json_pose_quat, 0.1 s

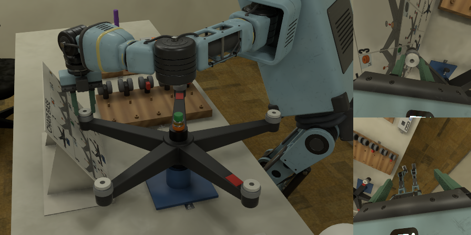R 402 -159 455, 0 0 -100, 0 -100 0, 110. L 430 578 169, -1 1 -100, -67 -74 0, 36. Base. Camera -366 1385 803, 44 -73 -52, -86 -52 0
{"right": {"position": [0.402, -0.159, 0.455], "rotation": [0.000, 1.000, 0.000, 0.001], "gripper": 0.110}, "left": {"position": [0.430, 0.578, 0.169], "rotation": [0.003, -0.934, 0.357, 0.006], "gripper": 0.036}, "base": [0.000, 0.000, 0.000]}

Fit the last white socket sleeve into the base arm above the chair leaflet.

{"left": {"position": [0.430, 0.578, 0.168], "rotation": [-0.002, -0.934, 0.357, 0.006], "gripper": 0.046}}
